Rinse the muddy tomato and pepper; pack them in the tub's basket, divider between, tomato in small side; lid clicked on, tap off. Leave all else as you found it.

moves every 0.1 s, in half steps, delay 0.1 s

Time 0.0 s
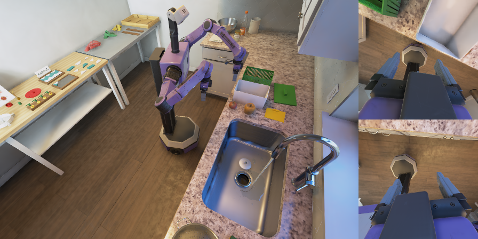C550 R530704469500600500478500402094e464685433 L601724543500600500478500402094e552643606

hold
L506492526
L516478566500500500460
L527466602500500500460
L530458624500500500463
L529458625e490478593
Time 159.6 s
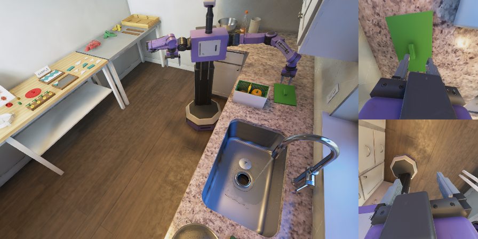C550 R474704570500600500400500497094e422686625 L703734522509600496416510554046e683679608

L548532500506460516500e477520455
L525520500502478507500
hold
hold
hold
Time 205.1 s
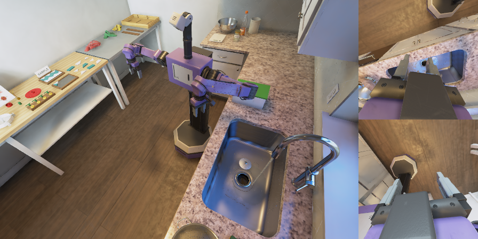C550 R396704539500600500422500563094e395686617 L516696418500600499583501556047e592674441

B561501519
B566501519
B570501519
B572502520
B574502521
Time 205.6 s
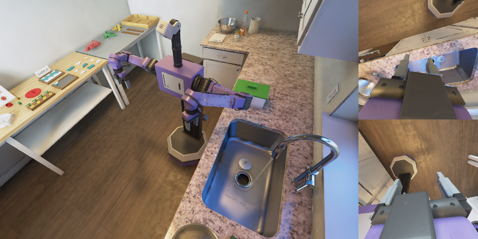C550 R377704506500600500419500559094e372686586 L503696392500600499580501560047e578674420

B575502519
B576502518
B575502518
B573502517
B570502516
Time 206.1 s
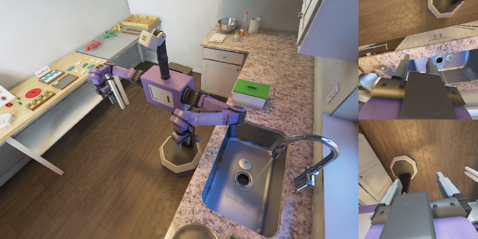C550 R357705466500600500415500553094e347686545 L491696361500600499575501566047e563674394

B566502515
B561501513
B556501511
B550501510
B544501510
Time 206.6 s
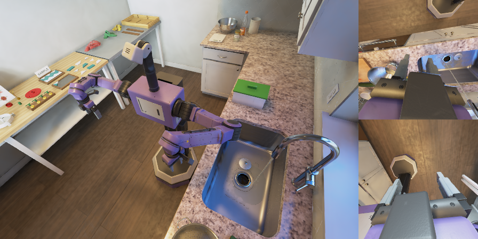C550 R342705432500600500412500548094e327685510 L482696334500600500572500570047e552674371

B536501507
B528501505
B520501503
B512500501
hold
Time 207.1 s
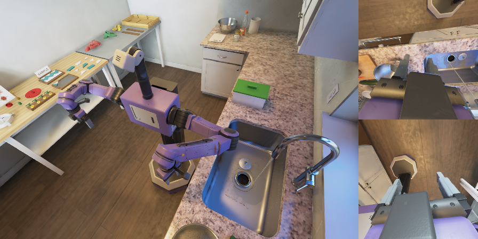C550 R335705416500600500411500546094e318685491 L477696321500600500570500571047e546674358

L501498504
hold
hold
hold
hold
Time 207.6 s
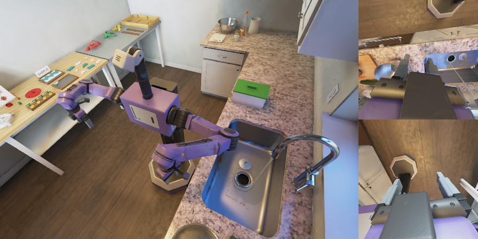C550 R335704416500600500411500546094e317686490 L477696321500600499570501571047e546674357

hold
hold
hold
hold
hold
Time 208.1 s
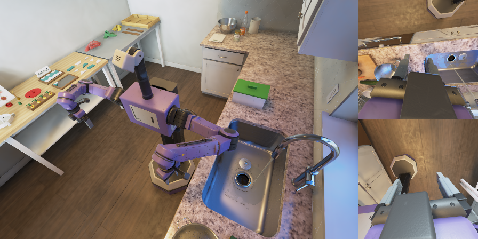C550 R335704416500600500411500546094e317686490 L477696321500600499570501571047e546674357

hold
hold
hold
hold
hold
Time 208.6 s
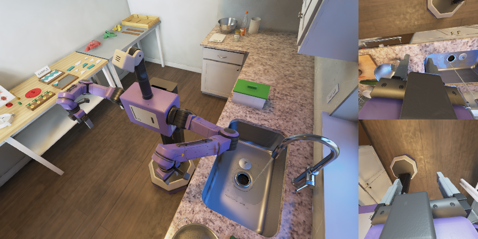C550 R335704416500600500411500546094e317686490 L477696321500600499570501571047e546674357

hold
hold
hold
hold
hold
